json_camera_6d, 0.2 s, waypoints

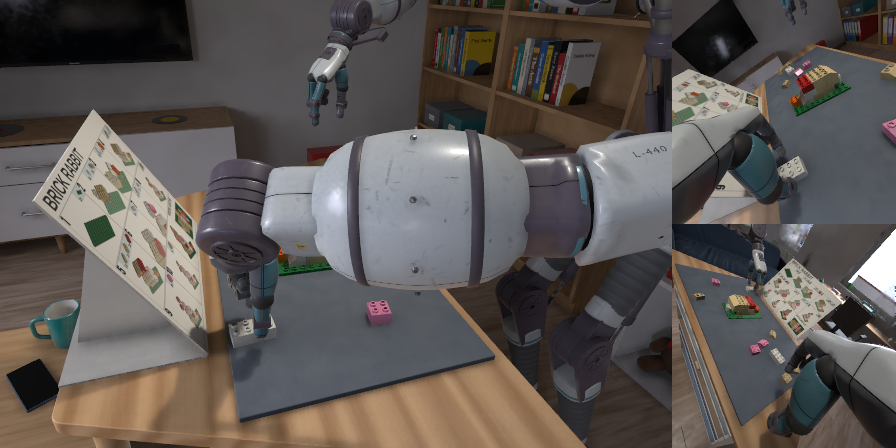R -20 -276 1147, -1 88 47, -64 36 -68, 48, tips 21 11 153, 21 105 154, 9 54 92. L -117 125 655, -2 87 50, 37 46 -80, 25, tips 21 -26 153, 22 -89 155, 9 -55 92. Camera 471, 1 -88 -47
{"right": {"position": [-0.020, -0.276, 1.147], "rotation": [0.771, 0.300, -0.561, -0.637, 0.356, -0.684], "gripper": 0.048, "thumb": [0.021, 0.011, 0.153], "index": [0.021, 0.105, 0.154], "middle": [0.009, 0.054, 0.092]}, "left": {"position": [-0.117, 0.125, 0.655], "rotation": [0.928, -0.172, 0.332, 0.373, 0.465, -0.803], "gripper": 0.025, "thumb": [0.021, -0.026, 0.153], "index": [0.022, -0.089, 0.155], "middle": [0.009, -0.055, 0.092]}}

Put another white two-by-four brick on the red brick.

{"right": {"position": [-0.021, -0.276, 1.147], "rotation": [0.771, 0.300, -0.561, -0.637, 0.356, -0.684], "gripper": 0.048, "thumb": [0.021, 0.010, 0.153], "index": [0.021, 0.105, 0.154], "middle": [0.009, 0.054, 0.092]}, "left": {"position": [-0.118, 0.139, 0.662], "rotation": [0.931, -0.166, 0.325, 0.365, 0.467, -0.806], "gripper": 0.026, "thumb": [0.022, -0.026, 0.154], "index": [0.022, -0.089, 0.155], "middle": [0.009, -0.054, 0.092]}}
